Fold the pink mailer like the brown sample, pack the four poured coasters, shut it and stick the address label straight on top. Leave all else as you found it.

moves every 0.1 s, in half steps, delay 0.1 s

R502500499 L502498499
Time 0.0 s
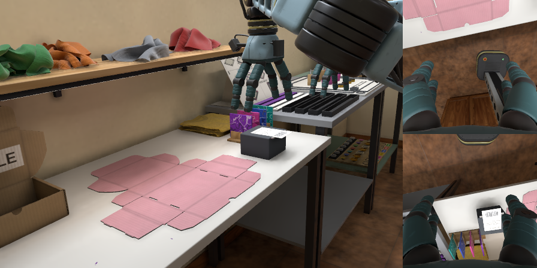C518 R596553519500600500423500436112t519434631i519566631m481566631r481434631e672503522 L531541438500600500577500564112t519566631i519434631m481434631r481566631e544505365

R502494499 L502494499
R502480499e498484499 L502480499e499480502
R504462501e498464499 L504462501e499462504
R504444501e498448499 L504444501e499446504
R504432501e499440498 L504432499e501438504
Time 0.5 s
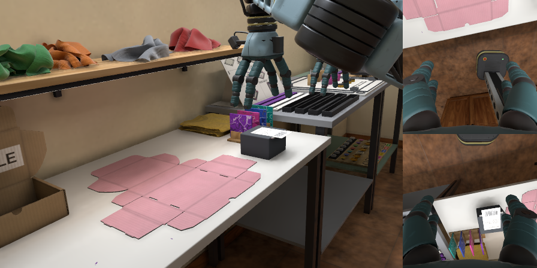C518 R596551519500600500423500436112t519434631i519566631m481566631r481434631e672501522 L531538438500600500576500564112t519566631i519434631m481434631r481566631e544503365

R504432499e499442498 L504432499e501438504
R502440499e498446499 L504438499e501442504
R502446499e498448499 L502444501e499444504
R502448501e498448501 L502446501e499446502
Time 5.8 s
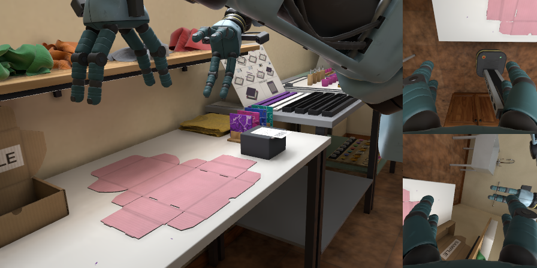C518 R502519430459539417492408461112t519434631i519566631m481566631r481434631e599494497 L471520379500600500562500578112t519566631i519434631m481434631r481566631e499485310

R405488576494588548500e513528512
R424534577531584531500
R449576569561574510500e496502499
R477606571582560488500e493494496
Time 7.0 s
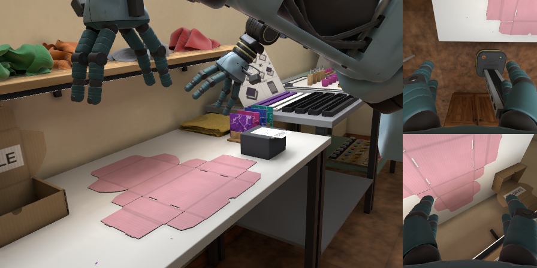C518 R507549479441581498439454436112t519434631i519566631m481566631r481434631e612500503 L472520379500600500562500578112t519566631i519434631m481434631r481566631e499485310

R665538564512478424500e544516507
R646524551509478434500e536514505
R624514539504480445500e528512503
R598506528501484457500e516512502
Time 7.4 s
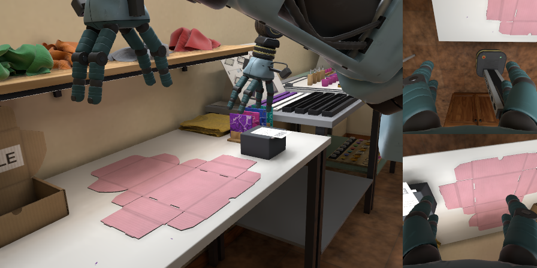C518 R534557491479598500433485428112t519434631i519566631m481566631r481434631e621503504 L472520379500600500562500578112t519566631i519434631m481434631r481566631e499485310

R572502519500488469500
R544500512501492480500
hold
hold
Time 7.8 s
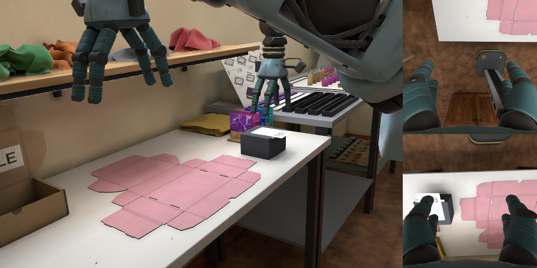C518 R547558494498600500437498423112t519434631i519566631m481566631r481434631e625504505 L472520379500600500562500578112t519566631i519434631m481434631r481566631e499484310

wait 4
R502498499
hold
R505498497
hold
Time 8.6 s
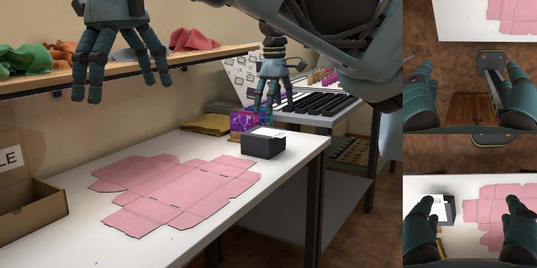C518 R549558495500600500437500422112t519434631i519566631m481566631r481434631e625504505 L472520379500600500562500578112t519566631i519434631m481434631r481566631e499484310

hold
hold
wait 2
L501500502499506502500
L498502508498518501500
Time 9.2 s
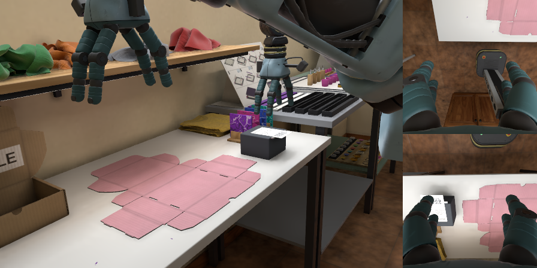C518 R549558494500600500437500422112t519434631i519566631m481566631r481434631e625504505 L472520379500600500562500578112t519566631i519434631m481434631r481566631e499484310

L493506517497536503500
L489512526495554505500
L488516536493572504500
L486522546490590506500
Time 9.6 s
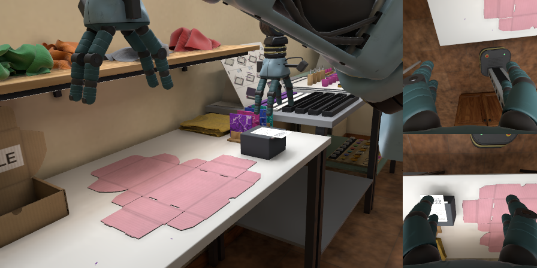C518 R549558494500600500437500422112t519434631i519566631m481566631r481434631e625504505 L470521381499600499574502568112t519566631i519434631m481434631r481566631e498484312

L487530559491608504500e473502557
L488538569489622503500e469508564
L492546578487636501500e467514572
L498554586486646498500e467520578
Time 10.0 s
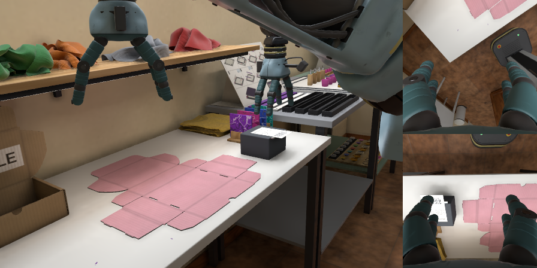C518 R549558494500600500437500422112t519434631i519566631m481566631r481434631e625504505 L468526390495600494598506519112t519566631i519434631m481434631r481566631e494483321

L504562594487652494500e468528583
L513568599487658493500e469536585
L521574601490658489500e471544585
L530578599493656488500e476550583
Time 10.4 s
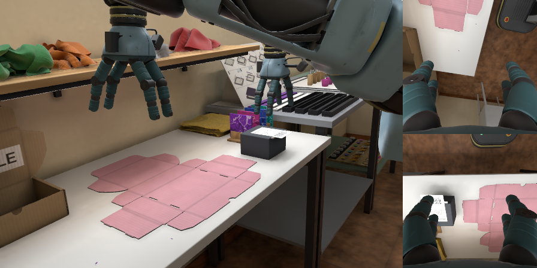C518 R549558495500600500437500422112t519434631i519566631m481566631r481434631e625504505 L468535404491599492581503442112t519566631i519434631m481434631r481566631e489486333

L537580595495652486500e479558579
L542578590497644487500e484560575
R501498498 L545574582500632485500e489562565
L547568572504616486500e493558558
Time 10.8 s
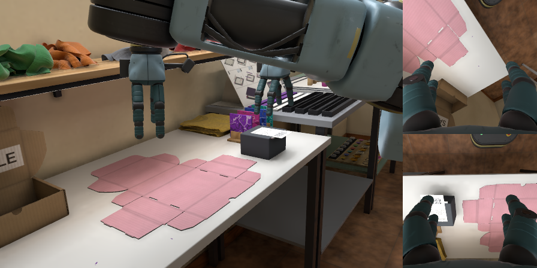C518 R549558495500600500437500422112t519434631i519566631m481566631r481434631e625504505 L472547419493600495511495401112t519566631i519434631m481434631r481566631e486494346

L544558559503600488500e497550551
L539548548504582491500e499542541
L532536535504564493500e501534529
L523524523505542495500
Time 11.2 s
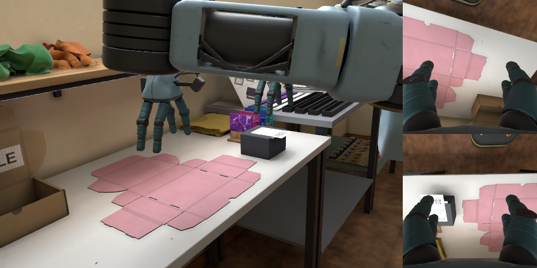C518 R549558495500600500437500422112t519434631i519566631m481566631r481434631e625504505 L479557430498600498454497411112t519566631i519434631m481434631r481566631e485503355

L513512512503524497500
L507506504
hold
hold
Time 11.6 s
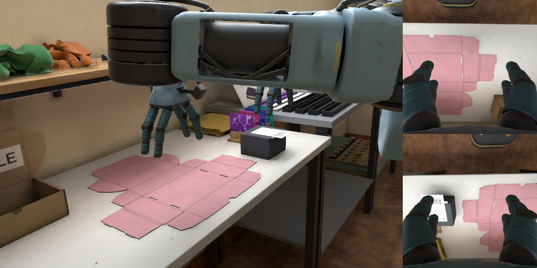C518 R549558495500600500437500422112t519434631i519566631m481566631r481434631e625504505 L482560434500600500438500422112t519566631i519434631m481434631r481566631e485505357

hold
hold
hold
L501498496
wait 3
R464522488 L479532503
R427546479501500502500 L457568507
R396566470503500505500 L437596512
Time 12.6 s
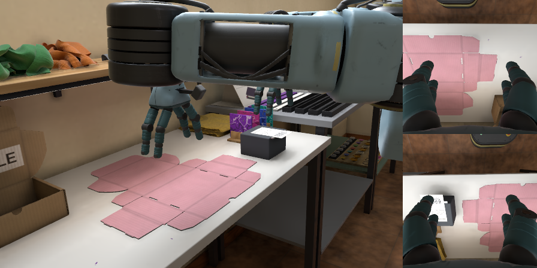C518 R548558494500600500437500422112t519434631i519566631m481566631r481434631e624504505 L482561434500600500438500422112t519566631i519434631m481434631r481566631e485506357

R383574467505498505500 L426608514501500502500
R379576466504498507500 L424610513
R381578464504498507500 L428608514
R381578464504500507500e384532455 L437598512
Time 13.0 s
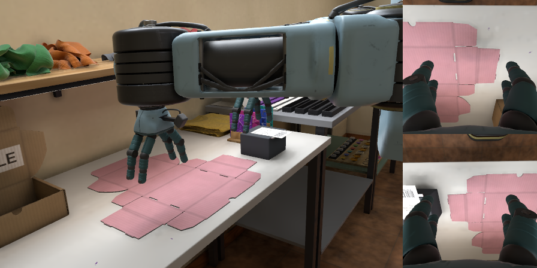C518 R530569490499600502438500422112t519434631i519566631m481566631r481434631e607508502 L471577436501600500438500422112t519566631i519434631m481434631r481566631e486514361

R381578464506500508500 L448582509
R379576464506500510500 L465554505
R381574464506500510500
R395566468
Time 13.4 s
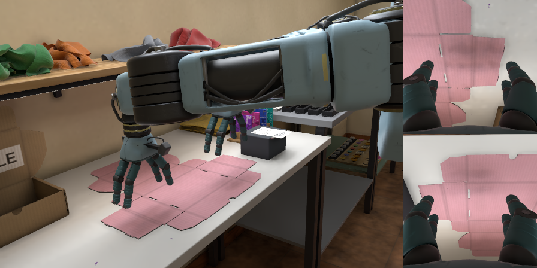C518 R511582485496600504438500422112t519434631i519566631m481566631r481434631e589514494 L462591438500600500438500422112t519566631i519434631m481434631r481566631e488521367

R414556473504500507500
R445536481
hold
R489506495
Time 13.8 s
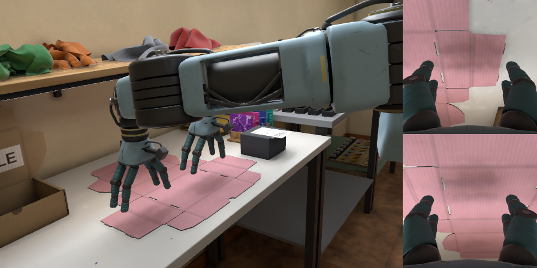C518 R496592481493600505438500422112t519434631i519566631m481566631r481434631e575520483 L461593438500600500438500422112t519566631i519434631m481434631r481566631e489521368

hold
hold
hold
hold
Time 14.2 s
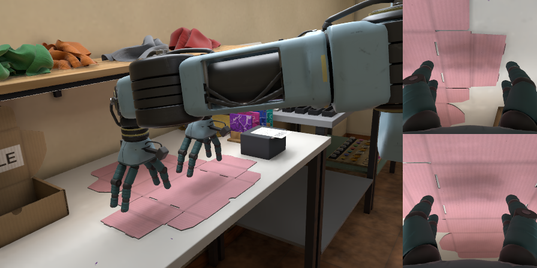C518 R494592481492599506438500422112t519434631i519566631m481566631r481434631e574521481 L461593438500600500438500422112t519566631i519434631m481434631r481566631e489521368

hold
hold
L504498501
Le503494511
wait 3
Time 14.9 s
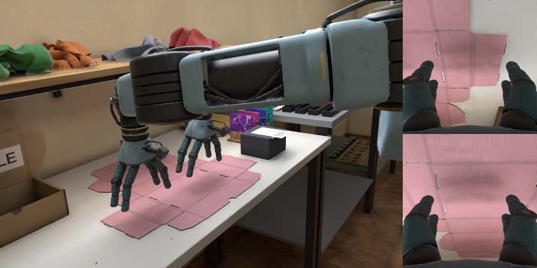C518 R494592481492599506438500422112t519434631i519566631m481566631r481434631e574521481 L461592439500600500438500422112t519566631i519434631m481434631r481566631e489521368

hold
R502518501 L501518498500498500500
R501536502 L500536500
R501552502 L500552500
R501556502 L498556499
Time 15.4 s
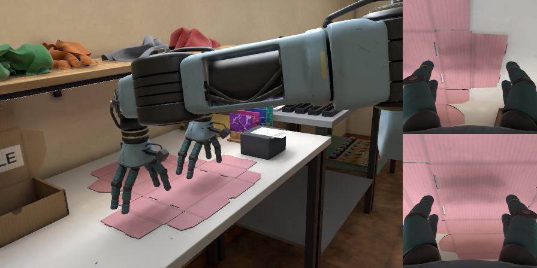C518 R494595481492599506438500422112t519434631i519566631m481566631r481434631e574522480 L461595438500600500438500422112t519566631i519434631m481434631r481566631e489522369

R502552501502498501500 L500552500
R502542501 L502542499
R502528499 L504528499
R505514497500500500500 L505514495
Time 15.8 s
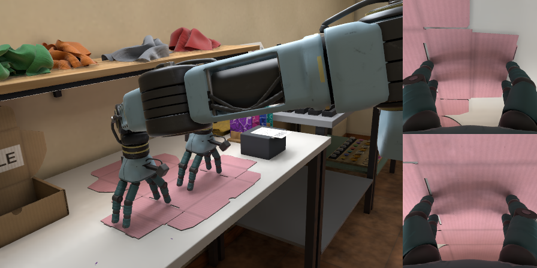C518 R494603481492599506438500421112t519434631i519566631m481566631r481434631e573527478 L460603439500600500438500421112t519566631i519434631m481434631r481566631e491526371

R514508485 L512506485
R523508469499500498500 L523506469
R537508448497500497500e516494525 L534504449
R546506434495500495500 L547504432e471486416
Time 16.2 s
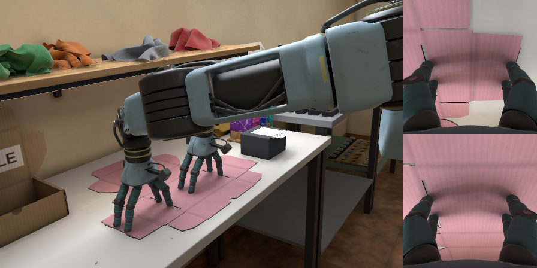C518 R495604480492599506438500421112t518433631i519567631m481566631r481434631e573527478 L461605437499600500438500421112t518566631i519433631m481434631r481566631e490527369

R555506424496500493500t501502501 L554504421
R558506420496500493500t501503501 L557504416
R561506419496500493500i500498501 L557504416
R561506419496500493500t501504501 L557504416i500502501
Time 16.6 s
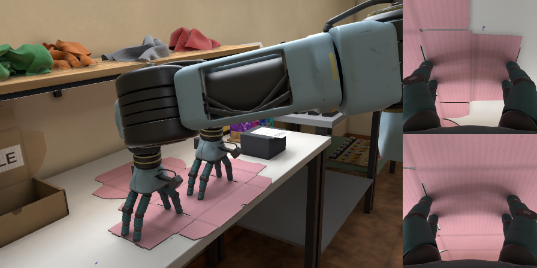C518 R502604469495600504438500421112t518432630i519567630m481566631r481434631e576525483 L468605427499600501438500421112t518566631i519433631m481433631r481566631e486524356

R559506418494500492500 L557506416
R558506420t501503502i500496502e505500505 L557506418499502498500m500501500
R552506429495500495500 L550506428i500503501m500502501
R541506445i500496502 L540504442r500499500
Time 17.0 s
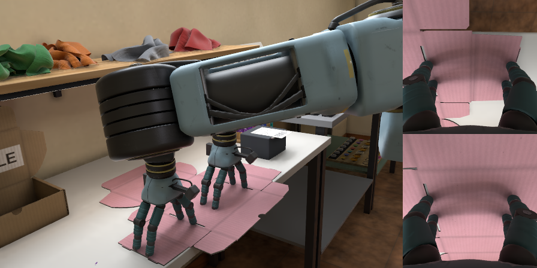C518 R511605457498600502438500421112t519433631i519568630m481566631r481434631e579525485 L477605414499600501438500421112t518566631i519433631m481433631r481566631e484523342

R528506464497500495500t501503501 L529504462
Ri500496501
R511506490t501503501i500495501 Li500503501
Lr500499501
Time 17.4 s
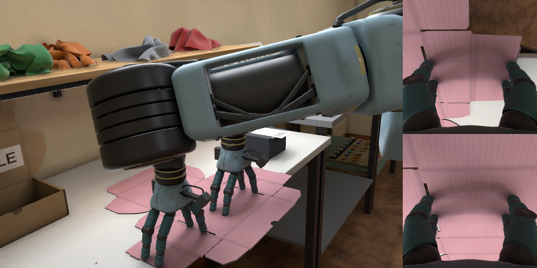C518 R516604450500600501438500422112t519434631i519567631m481567631r481434631e579525485 L482605407499600501438500422112t518566631i519433631m481434631r481566631e485522335

Rt500503501i500495502 Lt501499500
Ri500495502
Rm500499500 L503502497
R504508499m500499501 L503488497
R504512499 L503470497t500494500i500508500m500507500r500493500
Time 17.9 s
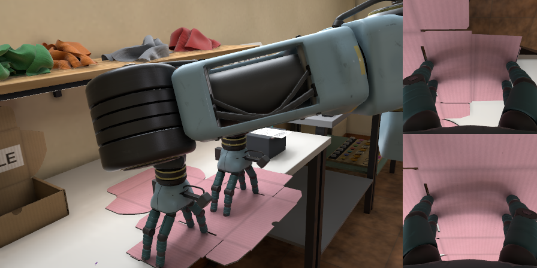C518 R516605449500600500438500422112t519434631i519567631m481567631r481433631e579525485 L482604407500600500438500422112t519566631i519434631m481434631r481566631e485522335

Rr500501501 L508452494500498500500t500487500i500513500m500512500r500488500
Rt500504501i500495502 L513440489t499488500e499470479
Rm500498500r500502501 L518436488t500488500i500511500m500510500r500490500
L521438485501498498500t500488500i500511500m500511500r500490500
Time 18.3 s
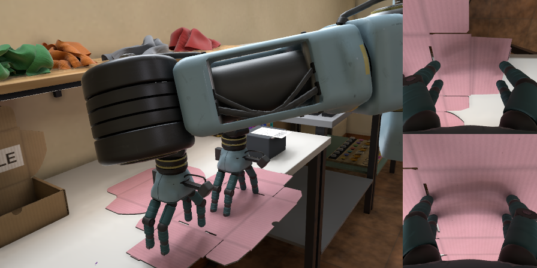C518 R516605449500600500438500422112t519434631i519566631m481567631r481433631e579525485 L483597406500600501438500421091t519553631i519446631m481445631r481555632e485520333

L521454483506498493500t500488500i500511500m500511500r500489500
L522474481513500489500t500488500i500511500m500510500r500490500
Rm500498501 L520490478518500486500t500488500i500511500m500510500r500490500
Rr500503501 L520496478521500485500t500488500i500511500m500511500r500489500
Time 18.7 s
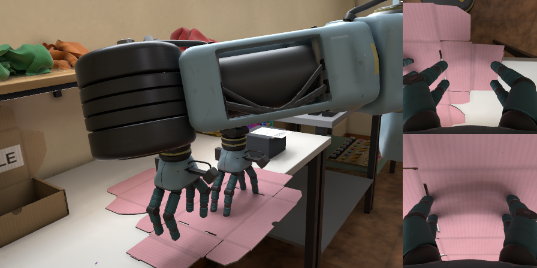C518 R516605449500600500438500422112t519434631i519567631m481566631r481433631e579525485 L486591403503600505439506421065t519539631i519458631m481456632r481544632e486517328

Ri500494503 L520498478521500483500t500488500i500511500m500511500r500489500
Rt501504502 L522500479521500483500t500490500i500512500m500511500r500489500
L522500479521500483500t500495500i500511500m500512500r500488500
Ri500494502r500503501 L520502478521500483500t500496500i500506500m500506500r500493500
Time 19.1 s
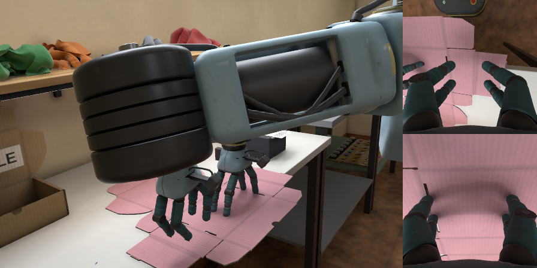C518 R516605449500600500438500422112t519434631i519567631m481566631r481433631e579525485 L490590400512598516440520423039t519525631i519471632m481468632r481532632e489517318

L520502478524500481500t500498500i500505500m500506500r500494500
Rt500504502 L520500478524500481500t500494499i500509498m500509498r500491498
Ri500494502 L521500477523500483500t500485495i500523492m500524492r500477492
Rm500497501r500504501 L520500478521500483500t500501500i500500499m500502500r500498500
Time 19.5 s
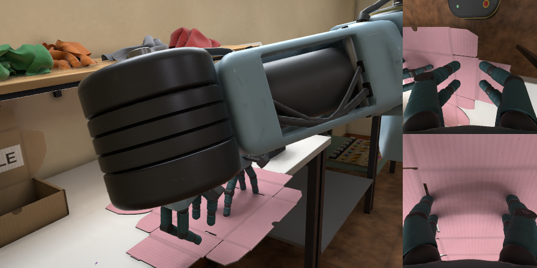C518 R516605449500600500438500421112t519433631i519566631m481566631r481433631e579525485 L493591397521594528443535426025t519521631i519479631m481478631r481523631e493517310

L522502479521500483500i500494501r500504501
R504512499500500500500 L522502479521500483500
Rm500498502 L522502479523500483500m500494501
Rt500505502 L520500478523500483500
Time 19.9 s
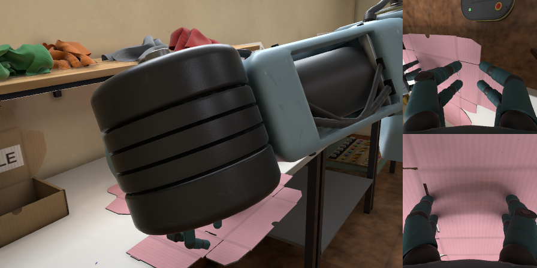C518 R516605449500600500438500422112t519433631i519566631m481566631r481434630e579525485 L496591393530587539447549431028t519523631i519479630m481479631r481522631e497517303

Rr500504502 L520500478523500483500
Rt500505501 L520506480521500483500
L514532485516500488500
Rm500497500 L508560492
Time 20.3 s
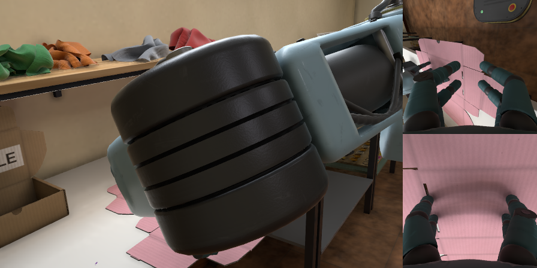C518 R516605449500600500438500422112t518434631i519566631m481566632r481434631e579525485 L500591390537579549452562438030t519523631i519477631m481477631r481523631e502517298

L505580497
L504584501
Rt501505502 L510568511
L521546524
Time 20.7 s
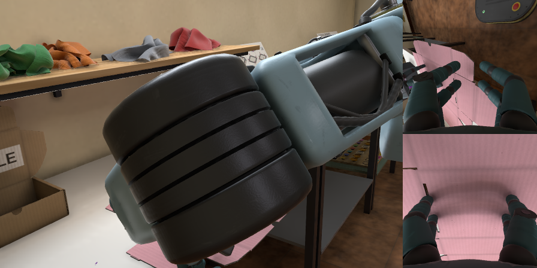C518 R516605449500600500438500422112t518434631i519566631m481566631r481433631e579525485 L500603390539576551453565440030t519523631i519477631m481477631r481523631e500519300

Ri500495501r500505502 L530524537
Rt500506502 L536504543e480506530
L530480535498500501500e487496517
L519458524
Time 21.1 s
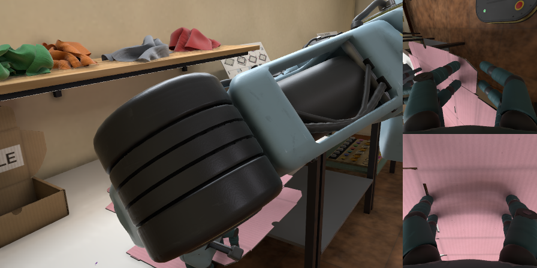C518 R516605449500600500438500421112t519434631i519566631m481566631r481433631e579525485 L505607395539577551453564440030t519523631i519477631m481477631r481523631e497522304

L512440516495500503500
L514432518495500505500
Ri500495502 L522432526492500506500
Rr500505502 L530438537492500506500
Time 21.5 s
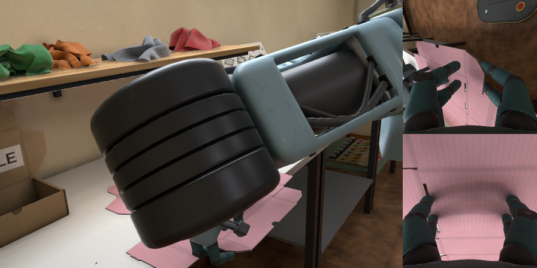C518 R516605449500600500438500422112t519434631i519566631m481566631r481433631e579525485 L507598398538579549452562438030t519524631i519477631m481477631r481524631e497520304

Ri500495503 L539450550492500506500
Rm500497502 L545462557492500506500
Rr500506503 L550480563492500506500t500499500r500498500
Rt500505502 L550496563492500506500
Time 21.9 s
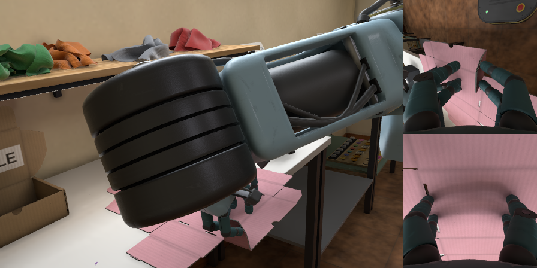C518 R516605449500600500438500422112t519434631i519566631m481566631r481434631e579525485 L513591405535582545450557435030t519524631i519477631m481477631r481524631e494519308

L548514560492500506500e464512582
Rr500506502 L543528555494500507500e468512581
Rt500504502 L537538547495500505500
L530544537495500505500
